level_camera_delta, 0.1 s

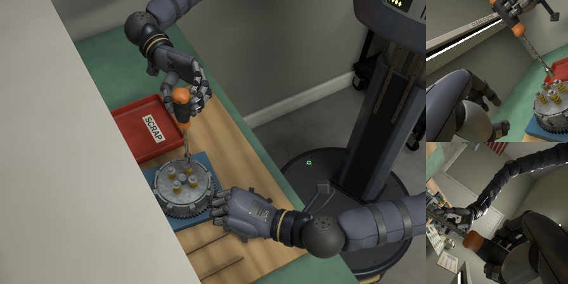R -61 813 643, -6 3 -100, 100 0 -6, 28, tips 15 26 124, 21 68 125, 4 69 125, -13 69 122, -28 67 109. L 13 936 485, -56 79 26, 72 62 -33, 13, tips 15 -27 124, 15 -66 125, 7 -43 74, -10 -40 66, -21 -39 60. Base. Camera 1117, 0 82 57, 100 0 0

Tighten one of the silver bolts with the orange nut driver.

R500500501500500500485t500520494i500490497m500497499r500496499l500500500 L500500501500500500501t500500500i500500500m500500500r500500500l500500500 B500500500
